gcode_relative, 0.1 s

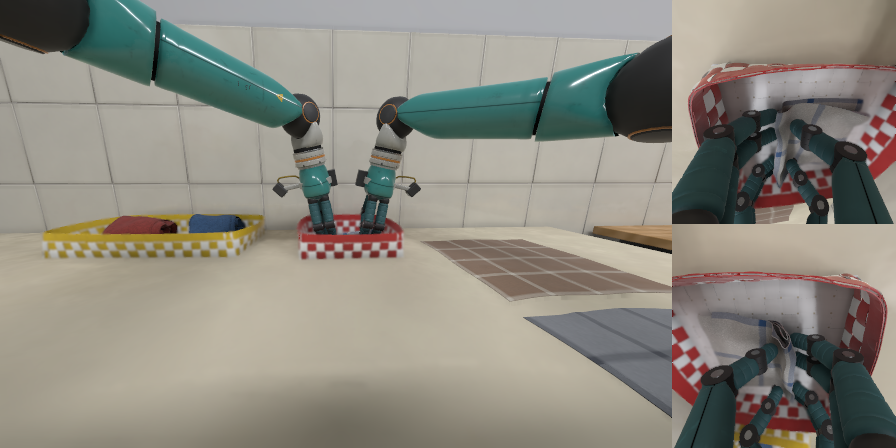R 654 -91 809, 13 20 -97, -99 1 -14, 13, tips 0 -16 146, 12 14 147, -12 15 147. L 653 -11 811, 14 -21 -97, 99 0 15, 13, tips 0 16 146, 12 -14 147, -12 -14 147. Base. Head -3 12. Camera 185 -5 934, 98 -5 -21, -5 -100 0

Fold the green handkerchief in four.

T1 G91 G1 X-1.1 Y0.0 Z-1.0 A0.0 B0.5 C0.0 S13.9
T2 G91 G1 X-2.1 Y0.3 Z-0.1 A0.1 B1.0 C0.0 S13.4
